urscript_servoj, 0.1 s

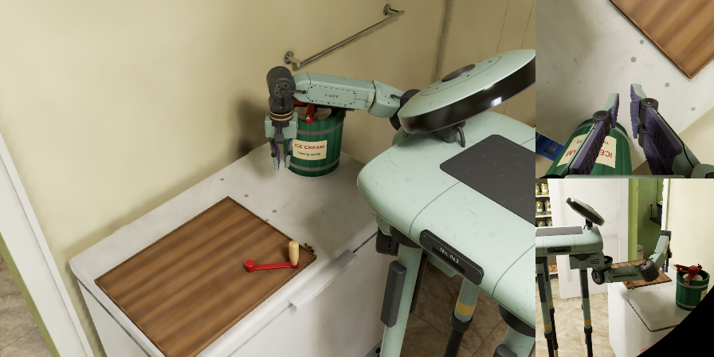R joints 54 107 -67 109 -67 104 -77, 650 28 158, 2 0 -100, 67 74 1, 15. Torso joints 612. Base. Camera -339 749 1067, 65 -44 -62, -59 -81 -4
servoj([0.9475, 1.8658, -1.1755, 1.8984, -1.1645, 1.8212, -1.3417])
rq_move(223)
set_torso([0.612])
set_base([0.000, 0.000, 0.0000])

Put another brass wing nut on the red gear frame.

servoj([0.9638, 1.8570, -1.1910, 1.9585, -1.1577, 1.7900, -1.5940])
set_base([0.000, 0.000, -0.0001])
